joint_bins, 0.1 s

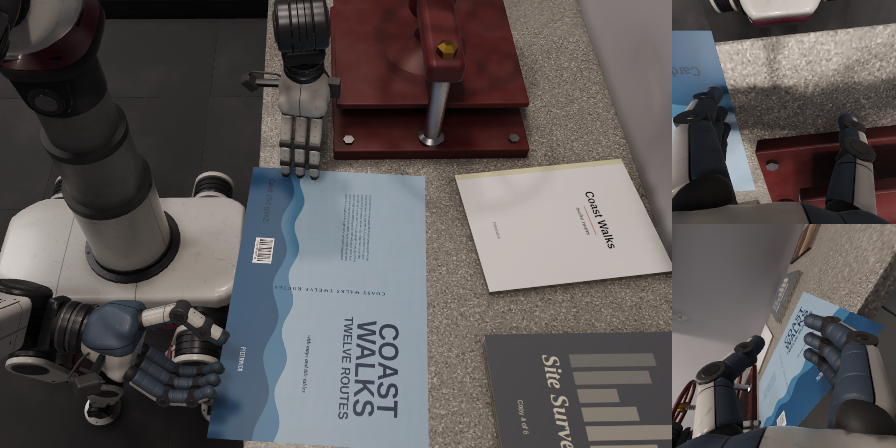R joints 132 80 -43 133 -70 94 116, 295 -464 100, 97 -18 -16, -23 -46 -86, 45, tips 0 -32 145, 23 31 146, 0 31 146, -23 31 146. L joints 60 9 98 98 60 99 165, 408 -32 20, 1 6 -100, 17 98 6, 126, tips 0 75 145, 23 -75 146, 0 -74 146, -23 -74 146. Torso joints 326. Camera 431 -799 856, 2 57 -82, 100 -2 1

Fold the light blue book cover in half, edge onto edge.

129 144 131 132 137 131 136 92 128 128 128 128 128 128 128 128 128 128 128 128 128 128 128 128 128 128 128 255 128 128 128 128 128 128 128 128 128 128 128 128 128
